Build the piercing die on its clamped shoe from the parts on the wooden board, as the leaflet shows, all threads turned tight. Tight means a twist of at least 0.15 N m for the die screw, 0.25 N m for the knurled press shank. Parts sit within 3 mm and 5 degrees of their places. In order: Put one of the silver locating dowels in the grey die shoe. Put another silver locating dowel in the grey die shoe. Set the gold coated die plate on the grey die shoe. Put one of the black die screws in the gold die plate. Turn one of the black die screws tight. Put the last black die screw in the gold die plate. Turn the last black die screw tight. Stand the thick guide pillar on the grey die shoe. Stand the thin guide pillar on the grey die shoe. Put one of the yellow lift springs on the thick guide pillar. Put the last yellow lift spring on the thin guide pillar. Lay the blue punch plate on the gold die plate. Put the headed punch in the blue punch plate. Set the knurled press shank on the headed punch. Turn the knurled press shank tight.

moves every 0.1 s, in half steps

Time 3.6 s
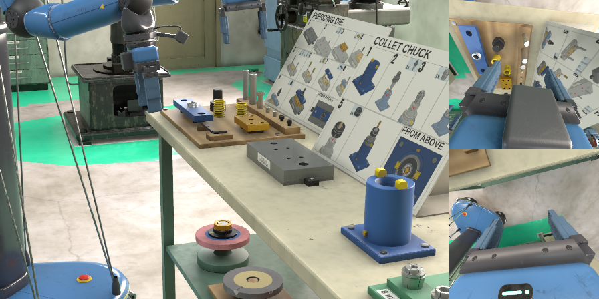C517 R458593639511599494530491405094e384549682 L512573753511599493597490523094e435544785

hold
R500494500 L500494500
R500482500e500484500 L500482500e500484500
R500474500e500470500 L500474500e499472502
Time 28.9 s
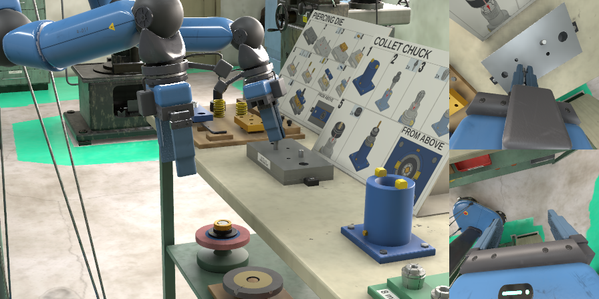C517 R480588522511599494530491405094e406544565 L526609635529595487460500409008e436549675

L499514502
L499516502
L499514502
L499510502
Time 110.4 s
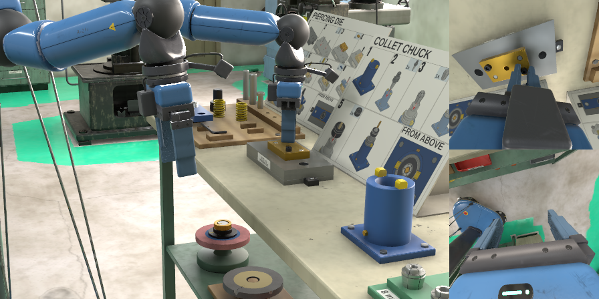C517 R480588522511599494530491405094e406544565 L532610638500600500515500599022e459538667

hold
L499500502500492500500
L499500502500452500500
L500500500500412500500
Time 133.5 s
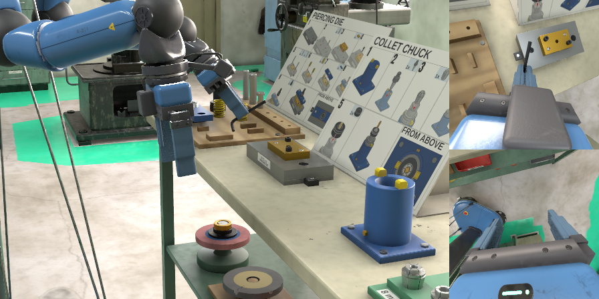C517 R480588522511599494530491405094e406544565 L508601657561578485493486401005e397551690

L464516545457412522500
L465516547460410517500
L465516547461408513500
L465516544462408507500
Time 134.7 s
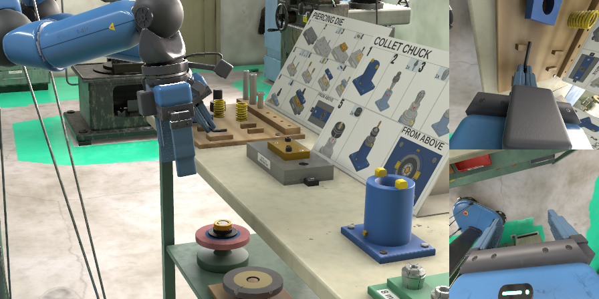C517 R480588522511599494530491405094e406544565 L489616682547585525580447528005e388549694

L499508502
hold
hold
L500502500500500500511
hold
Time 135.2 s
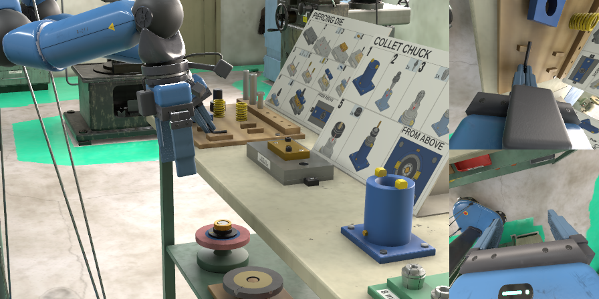C517 R480588522511599494530491405094e406544565 L489616682547585526580447528005e388549694

hold
hold
hold
hold
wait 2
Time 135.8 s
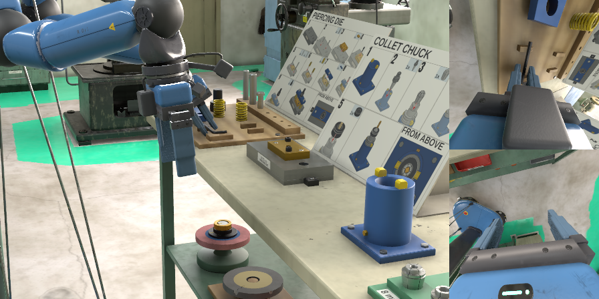C517 R480588522511599494530491405094e406544565 L489617682547585525580447528016e388549694

L500474500499502502500
L503450507501504503522
L514440533506518506500
L526440560511532512500
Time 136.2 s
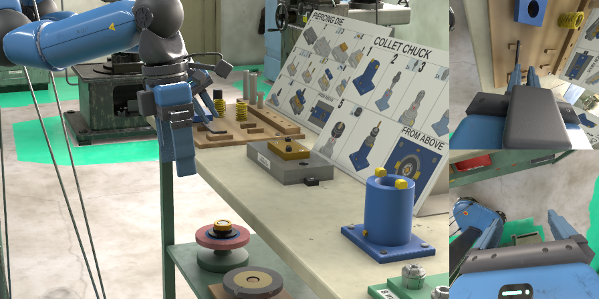C517 R480588522511599494530491405094e406544565 L490608685546586524583449522016e387548692

L534448577516542515500
L538460584518548516500
L542468589517550518500
L543472592519550519500
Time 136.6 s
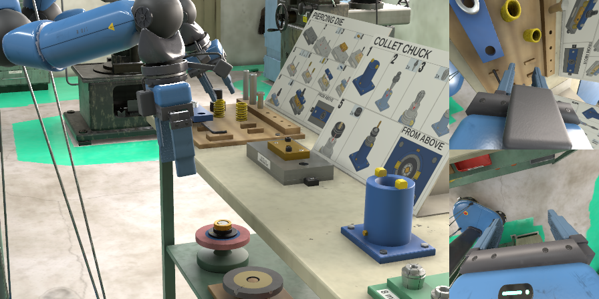C517 R480588522511599495530491405094e406544565 L499598703543589518590459486038e394551682

L544474595520552520500
L543476596520552520500
L541476595520552520500
L539476594519552519500
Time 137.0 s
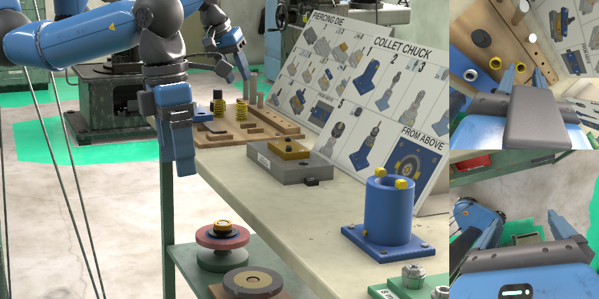C517 R480588522511599494530491405094e406544565 L508593724536592516581477447038e414553685

L539478591519550519500
L536482585518546516500
L531488570515538514500
L524494556511530512500
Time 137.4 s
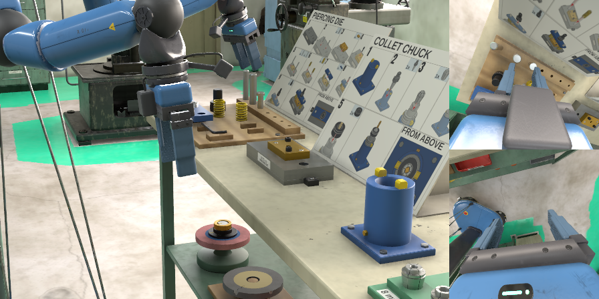C517 R480588522511599494530491405094e406544565 L516589742530594516560494420038e430550694

L515500536509520508500
L507504519505510503500
L502504508502504501500
hold
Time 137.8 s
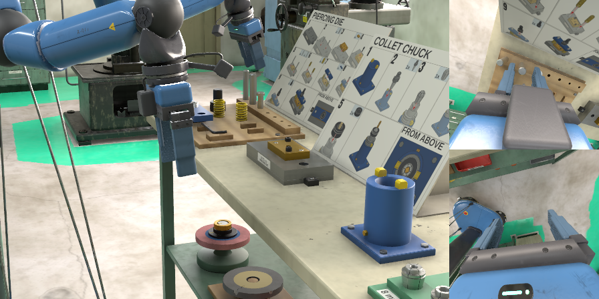C517 R480588522511599494530491405094e406544565 L519590748528595516551500414038e435549698

L500500500
hold
hold
hold
L498518499
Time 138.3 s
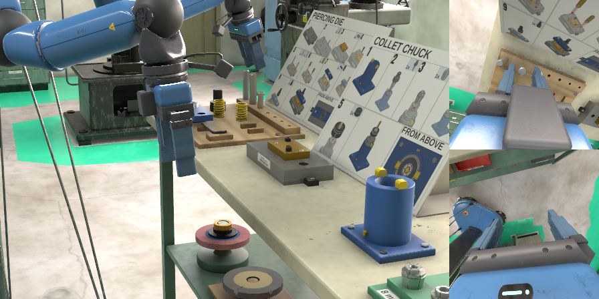C517 R480588522511599494530491405094e406544565 L519590748528595517551500414038e435549697

L497536498
L497544498
L498542499
L497532501
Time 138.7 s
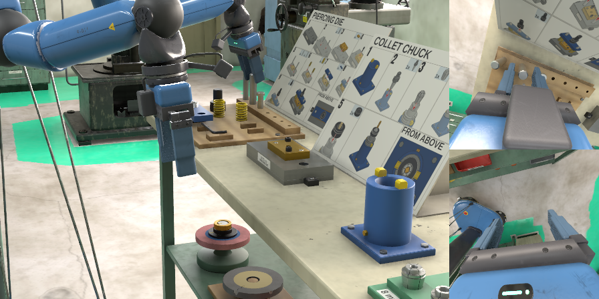C517 R480588522511599494530491405094e406544565 L518600747528595516551500414038e433549697

L499520502
L500510500
hold
hold
L498500499500500500462
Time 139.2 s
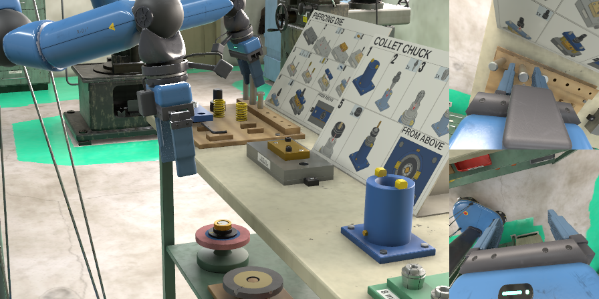C517 R480588522511599494530491405094e406544565 L518602747528595517551500414038e433549697

hold
hold
hold
hold
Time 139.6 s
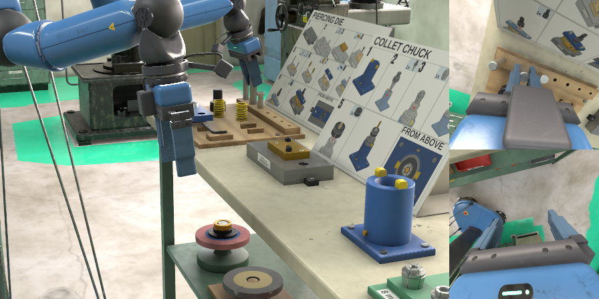C517 R480588522511599494530491405094e406544565 L518602747528595517551500414019e433550696

hold
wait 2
L500480500
L500458500500502500500
L502442494
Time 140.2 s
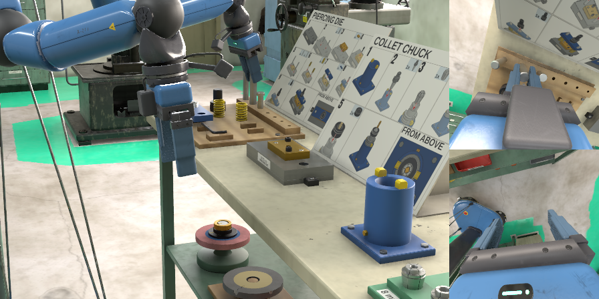C517 R480588522511599494530491405094e406544565 L518598747528595517551500414019e433549697

L504432483500504500500
L508428455500510500500
L512434427500516500500
L514450409500520500500
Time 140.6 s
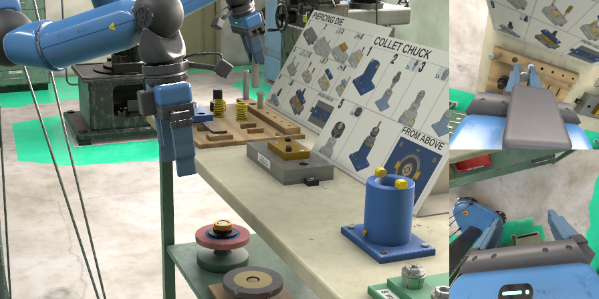C517 R480587522511599494530491405094e406544565 L520583738529595515545500410019e434550695

L517464399500522500500
L519478393500524500500
L517488392500526500500
L517494392498526499500
